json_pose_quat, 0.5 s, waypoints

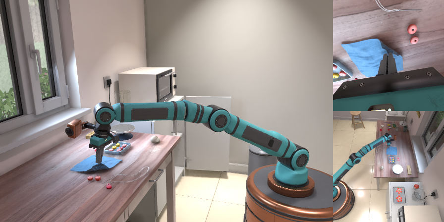R 1153 -141 53, 17 -10 -98, 72 69 5, 2. Camera 1383 1061 595, -42 -87 -26, -90 44 -3
{"arm": {"position": [1.153, -0.141, 0.053], "rotation": [0.096, 0.393, 0.915, -0.013], "gripper": 0.002}}

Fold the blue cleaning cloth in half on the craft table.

{"arm": {"position": [1.127, -0.203, 0.069], "rotation": [0.092, 0.399, 0.909, 0.075]}}
